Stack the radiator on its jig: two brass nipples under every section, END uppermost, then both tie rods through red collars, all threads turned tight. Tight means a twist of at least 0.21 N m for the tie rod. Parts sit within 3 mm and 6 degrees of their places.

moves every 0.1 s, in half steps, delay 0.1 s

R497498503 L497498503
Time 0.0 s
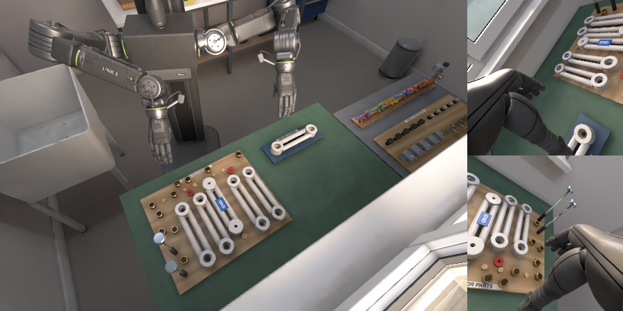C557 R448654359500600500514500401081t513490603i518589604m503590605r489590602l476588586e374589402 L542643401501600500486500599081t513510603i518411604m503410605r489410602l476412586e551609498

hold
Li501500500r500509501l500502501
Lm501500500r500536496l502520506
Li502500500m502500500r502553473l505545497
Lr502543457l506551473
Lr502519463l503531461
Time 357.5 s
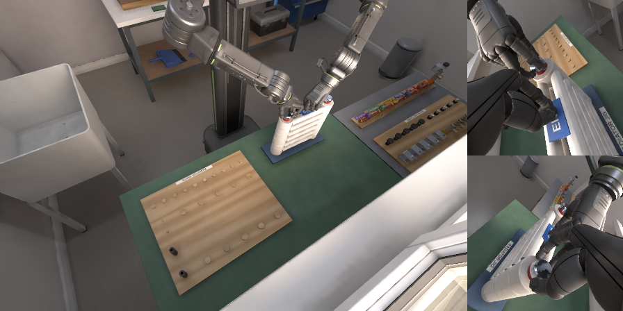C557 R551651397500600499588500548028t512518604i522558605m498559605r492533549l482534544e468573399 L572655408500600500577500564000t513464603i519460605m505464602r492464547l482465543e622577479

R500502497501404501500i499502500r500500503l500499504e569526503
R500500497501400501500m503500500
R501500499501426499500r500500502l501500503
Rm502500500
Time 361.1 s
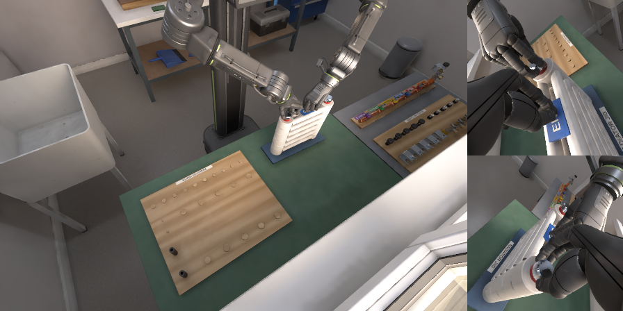C557 R551651398501600500589500546020t505523603i520552605m503559605r492533550l482534545e467574399 L572655408500600500576500564000t513464603i519460605m505464602r492464547l482465543e622577479

hold
Rt516534484i497484493r500501499l500501499
hold
Rt517534483i496483493r500501499
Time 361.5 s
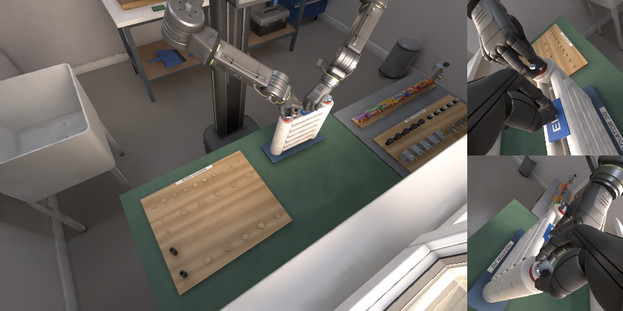C557 R551651398500600500589500545020t506523603i521552605m504559605r491534548l482534543e468574399 L572655408500600500576500564000t513464603i519460605m505464602r492464547l482465543e622577479

Rt510520494i497491497m500488496
R500500492500500500500t500502500i500499500m500499500r500499500
Rt498499500i501500500m500501500l500499500
R501502490500498500500t499499500i500501500m500501500
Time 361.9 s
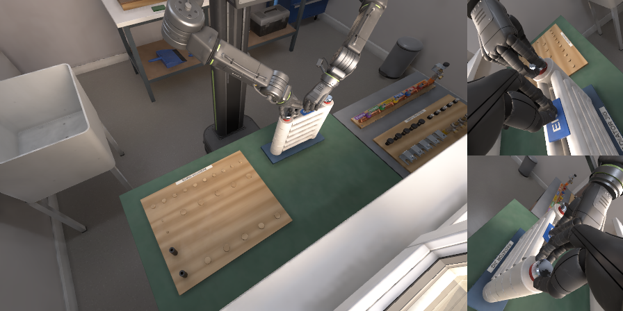C557 R551651397500600500589500545022t508522604i521553605m504559606r492535547l482535543e468574399 L572655408500600500576500564000t513464603i519460605m505464602r492464547l482465543e622577479

R501502493t499499499i499502499m500501499
R501502496500496500500t500498499i499502499m500502499
R501502499500480500500t502492500i499508500m500507500r500500502l500500501e511502500
R500502497500448500500t504494501i499509500m501505500r500501504l501499504
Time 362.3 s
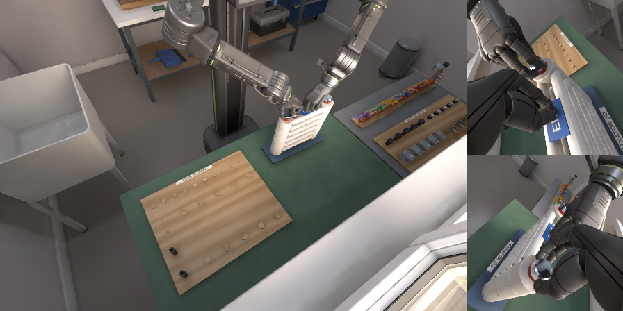C557 R551651397500600500589500546027t506520603i521557605m504561605r492534548l482534543e468574399 L572655407500600500576500564000t513464603i519460605m505464602r492464547l482465543e622577479

R500502497500418500500t504496501i499506500m501502500r500500504
R500502497500398500500t503500501m501498500e574526504
R500502497500408500500t502501500i499499500r500500502l500500503
R501500499503440500500t502501500r500500502
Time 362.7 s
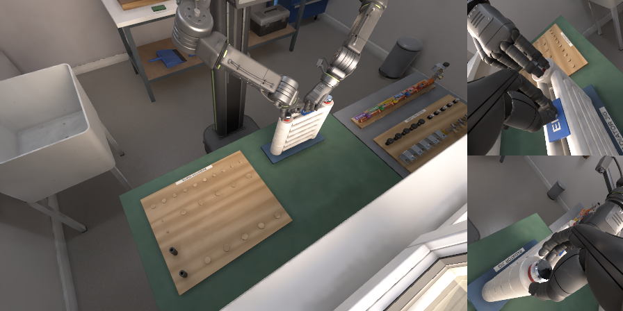C557 R551651397500600499564501577038t511514604i520564605m505565605r492534552l482533547e475577399 L572655407500600500576500564000t513464603i519460605m505464602r492464547l482465543e622577479

R500500497501472501500l500500502
Rr500500502
Rl500500501
hold
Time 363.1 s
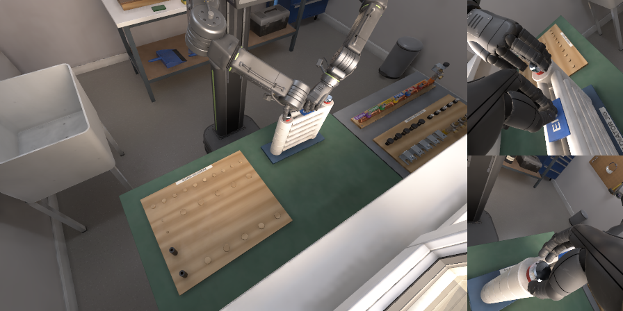C557 R551651397500600500542500591036t512515604i520563605m505564605r492534554l482533549e481579400 L572655407500600500577500564000t513464603i519460605m505464602r492464547l482465543e622577479

Rr500500501
hold
hold
hold
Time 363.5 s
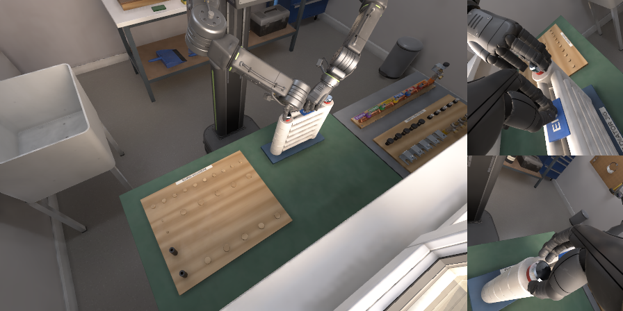C557 R551651397500600499542500591036t512515604i520563605m505564605r492534555l482533550e482579400 L572655407500600500577500564000t513464603i519460605m505464602r492464547l482465543e622577479

R500504494t500505500i500496500m500495500
R500504492
R498504493500502500500i500496500m500495500
Rt500499500i500496500m500495500
Ri500496500m500495500
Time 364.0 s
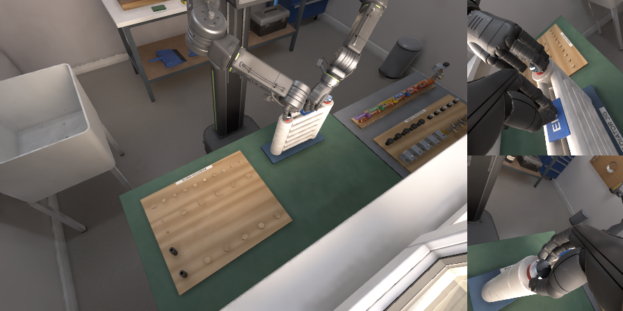C557 R551651397500600499542501591028t513519604i520559605m505559605r492534555l482533550e482579400 L572655407500600500577500564000t513464603i519460605m505464602r492464547l482465543e622577479

Ri500496500m500500499
Ri500496500m500500499
R500502494501508499500t500501500i501500500m500498499
R500502494500538500500t501515497i499494498m500491498r500500499l500500499
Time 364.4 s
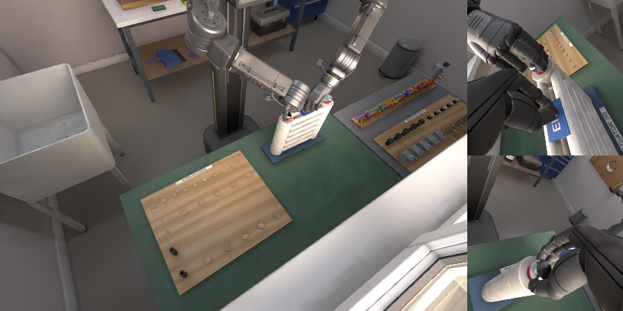C557 R551651397500600499543501590027t512517604i520556605m505559605r492534555l482533550e482579400 L572655407500600500577500564000t513464603i519460605m505464602r492464547l482465543e622577479

R499502496500574500500t503529490i498487495m500484494r500500497l501500498e439482494
R497502494500598500500t504536484i497482493m499480491
R499502496501604499500t506534485l501501498
R500500494503576497500t509534485m498478490r500500498l501500498
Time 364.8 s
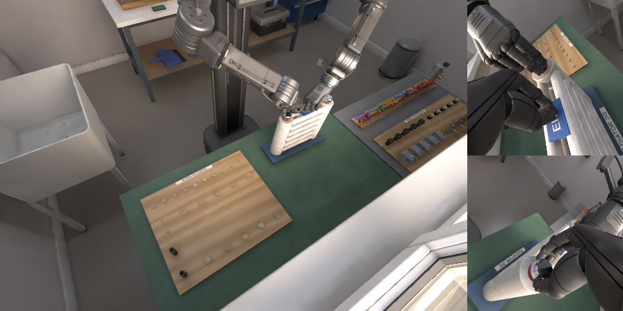C557 R551651397499600499575501566021t507522603i520554604m506558605r492534553l482533548e474577399 L572655407500600500576500564000t513464603i519460605m505464602r492464547l482465543e622577479

Rt513533485r500500498l500500498
R501500490501516499500r500500498l500500498
Rt515534484r500500498l500500498
hold
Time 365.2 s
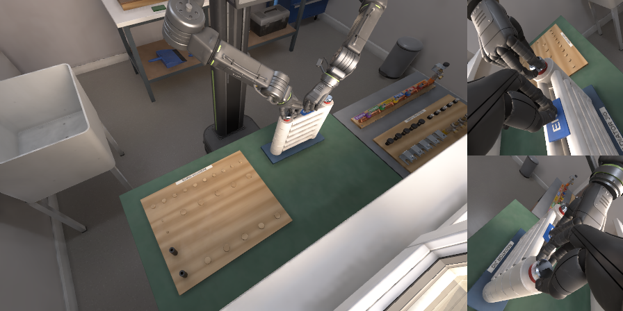C557 R551651397500600500589500546020t505522603i520553604m501557605r492534551l482533546e468574399 L572655407500600500576500564000t513464603i519460605m505464602r492464547l482465543e622577479

Rt515534484r500500498l500501498
hold
R499502496500500500500
Rt515534484i497482493r499501499l500501499
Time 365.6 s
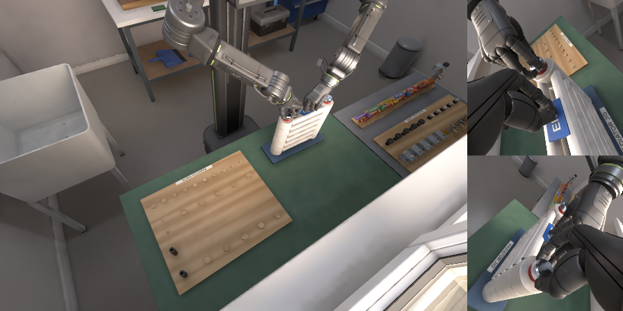C557 R551651397500600500589500546020t507523603i520554605m501556605r492534548l482534543e468574399 L572655407500600500577500564000t513464603i519460605m505464602r492464547l482465543e622577479

hold
hold
hold
R499502496500500500500t515534483r500501499
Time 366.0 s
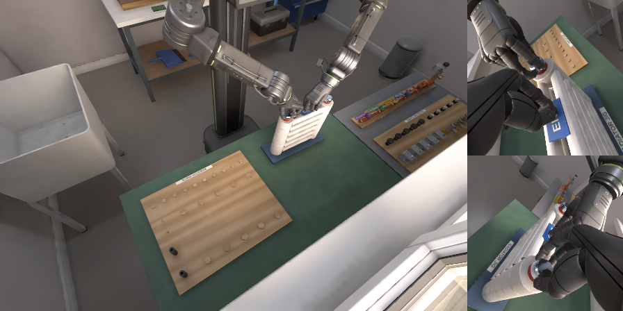C557 R551651397500600500589500546020t508522604i521554605m500556605r491535548l482535543e468574399 L572655407500600500577500564000t513464603i519460605m505464602r492464547l482465543e622577479

hold
Lt501485493i499506497
R499502499t514534484i495480492 Lm499502499
Rt510523492i497487495m503486494
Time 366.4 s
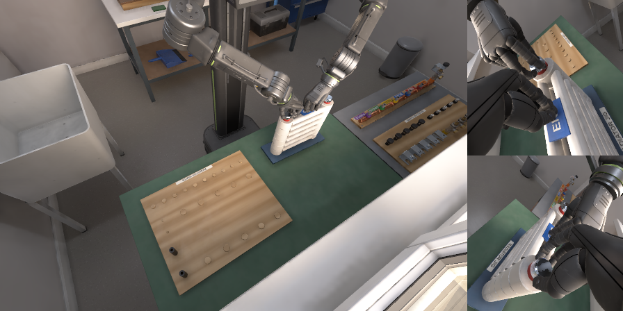C557 R551651397500600500588500547020t509523604i521554605m500556605r491536547l482535543e468574399 L572655407500600500576500564000t513464603i519461604m505464602r492464547l482465543e622577479

R499502496t502506499i500496499m501497499
Rt500499500i502500500m500501500
R499502496t500499500i500501500m499501500
Rt500498500i500501500m499501500
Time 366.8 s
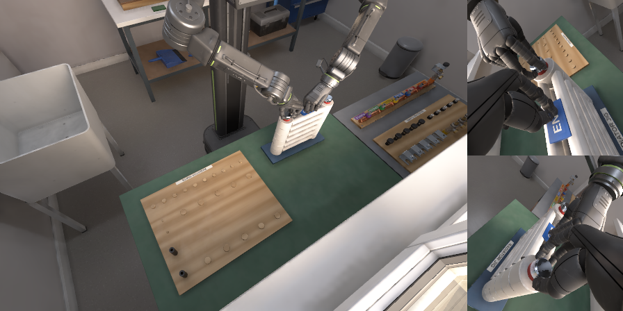C557 R551651397500600500589500546024t509521604i522556605m500558605r491536547l482535543e468574399 L572655407499600499576501564000t512462602i519462604m503464602r492464547l482465543e622577479

R499500499500498500500t500498500i500502500m500501500
R499500501500486500500t501493500i499506500m501506500r500500501l500500501
R499500501500456500500t502494500i499507499m502508499r500497503l500498504
R499500501500424500500t503496501i498505500m504506500r500499505l500499503
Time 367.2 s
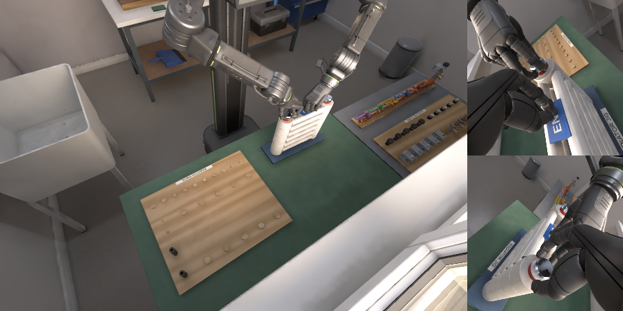C557 R551651397500600500586500550032t509517604i522561605m500562606r491535548l482535543e468574399 L572655407499600499576501564000t512462602i519462604m503464602r492464547l482465543e622578479

R501500499500402500500i499501500m504501500r500499503l501498503e568524504
R503500500500402500500m503498500r500500502l501499503
R503500500500432500500t501501500r500500502
hold
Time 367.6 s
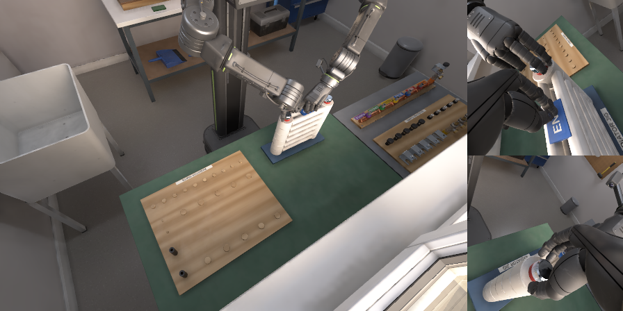C557 R551651397500600499550500587037t512514605i520564605m505565605r492534552l482532548e477579399 L572655407499600499576501564000t512462602i519462603m503464602r492464547l482465543e622577479

Rr500500502l500500501
Ri499500500r500500502l500500501
Rl500500501
hold
Rr500500501
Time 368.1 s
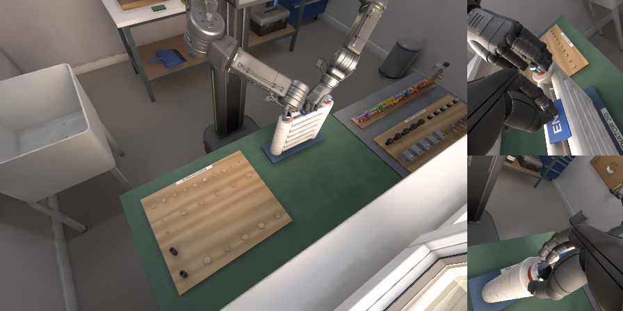C557 R551651397500600499542500591036t512515604i520564605m505564605r492534555l482532549e481579400 L572655407499600499576501564000t512462602i519462603m503464602r492464547l482465543e622577479

hold
R503500500
hold
hold
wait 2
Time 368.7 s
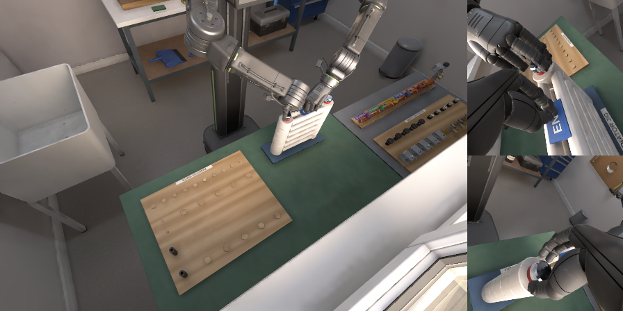C557 R551651397500600499542500591036t512515604i520564605m505564605r492534555l482532549e481579400 L572655407499600499576501564000t512462602i519463603m503464602r492464547l482465543e622577479

hold
Rt500502500i500499500m500499500
R500502497t500505500i500495500m500495500
hold
R500502497500502500500t500505500i500495500m500495500
R501502499t500499500i500496500m500495500
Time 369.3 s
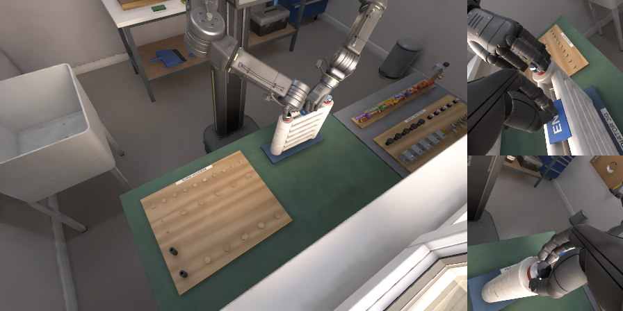C557 R551651397500600499542500591028t512519605i520559605m505560605r492534555l482532549e481579400 L572655407499600499576501564000t512462602i519463603m503464602r492464547l482465543e622577479

R501502499i500496500m500495500
Ri500495500m500501500
R501502499500508500500i500495500
R500502497500538500500t500502500i501500500m500498500e470494496
